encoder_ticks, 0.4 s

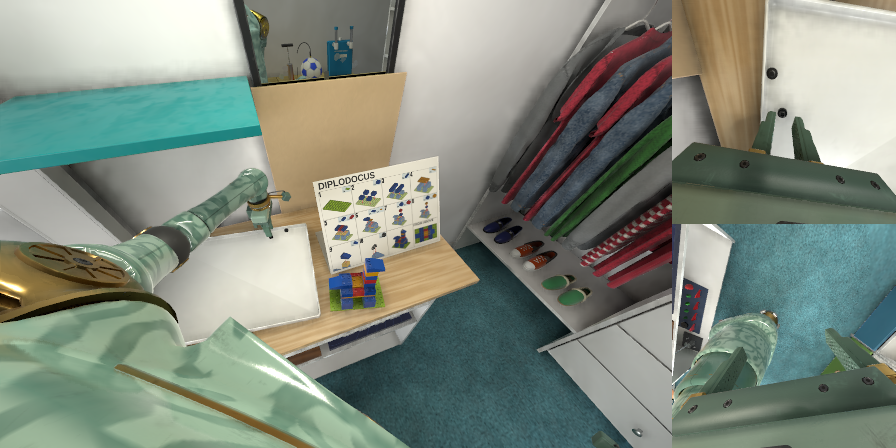R joints -15 -2 19 118 141 124 119, 247 -329 -4, 0 0 -100, 0 -100 0, 110. L joints 27 46 -15 66 81 -103 -29, 442 517 48, 1 -1 -100, -80 -60 0, 24. Torso joints 409. Base. Head 31 47. Camera 111 41 646, 58 35 -73, 51 -86 0
1882,2023,2261,3389,3651,3455,3403,110,2360,2571,1872,2796,2967,875,1723,24,409,0,0,2048,2400,2583

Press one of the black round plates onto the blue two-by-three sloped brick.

1882,2023,2261,3389,3652,3455,3403,110,2369,2552,1864,2747,2935,918,1682,24,409,0,0,2048,2399,2583
